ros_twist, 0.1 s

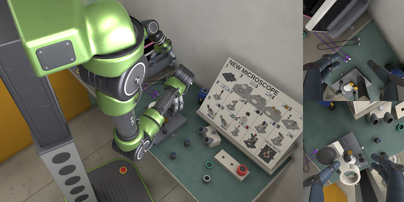R 416 31 925, 0 -3 -100, -15 -99 3, 74, tips 0 -41 146, 12 50 146, -12 50 146. L 502 296 896, 0 0 -100, 85 -53 0, 66, tips 0 42 145, 12 -41 147, -12 -41 147. Base. Camera -59 -692 1991, 28 56 -78, 89 -45 0

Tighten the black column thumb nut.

right_twist: {linear: {x: 0.032, y: 0.045, z: 0.002}, angular: {x: 0.00, y: 0.00, z: 0.00}}
right_gripper: {position: 0.090}
right_thumb: {thumb_x: 0.000, thumb_y: -0.021, thumb_z: -0.001}
right_index: {index_x: 0.000, index_y: 0.000, index_z: 0.000}
right_middle: {middle_x: 0.000, middle_y: 0.000, middle_z: 0.000}
left_twist: {linear: {x: 0.000, y: 0.000, z: 0.000}, angular: {x: 0.00, y: 0.00, z: 0.00}}
left_gripper: {position: 0.066}
left_thumb: {thumb_x: 0.000, thumb_y: 0.000, thumb_z: 0.000}
left_index: {index_x: 0.000, index_y: 0.000, index_z: 0.000}
left_middle: {middle_x: 0.000, middle_y: 0.000, middle_z: 0.000}
cmd_vel: {linear: {x: -0.002, y: 0.002}, angular: {z: 0.01}}
